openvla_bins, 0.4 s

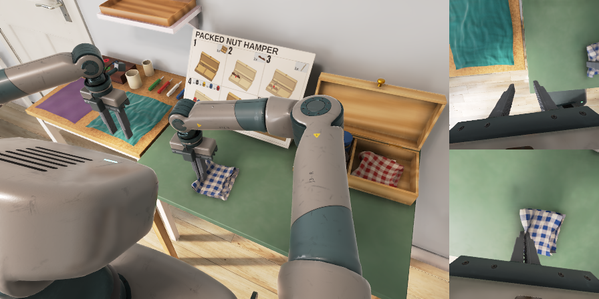R -74 85 955, 12 67 73, 93 18 -31, 3. L -335 -57 944, 6 66 75, 91 27 -31, 52. Base. Camera 1569, -5 -66 -75

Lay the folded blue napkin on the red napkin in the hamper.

158 97 83 126 131 127 11 128 128 128 128 128 128 103 128 128 128
